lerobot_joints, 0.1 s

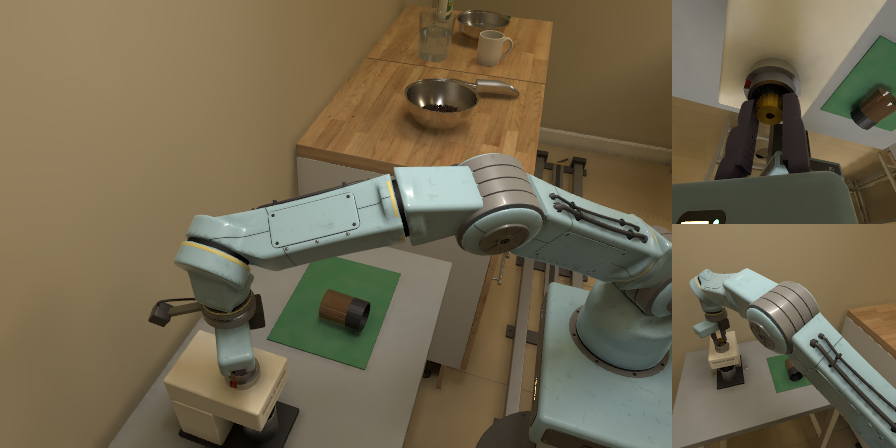R joints -39 53 -17 53 -12 90 144, 624 359 202, 0 1 -100, 57 -82 0, 22. Torso joints 512. Base. Camera 340 717 813, 27 -71 -65, -94 -35 0
{"j1.pos": -39.5, "j2.pos": 53.2, "j3.pos": -17.4, "j4.pos": 52.8, "j5.pos": -12.0, "j6.pos": 90.1, "j7.pos": 143.9, "grip.pos": 30, "t1.pos": 512.5, "forward.pos": 0.0, "left.pos": 0.0, "turn_left.pos": 0.0}

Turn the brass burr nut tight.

{"j1.pos": -39.5, "j2.pos": 53.0, "j3.pos": -17.4, "j4.pos": 53.2, "j5.pos": -11.9, "j6.pos": 89.9, "j7.pos": 144.0, "grip.pos": 46, "t1.pos": 512.5, "forward.pos": 0.0, "left.pos": -0.2, "turn_left.pos": 0.0}
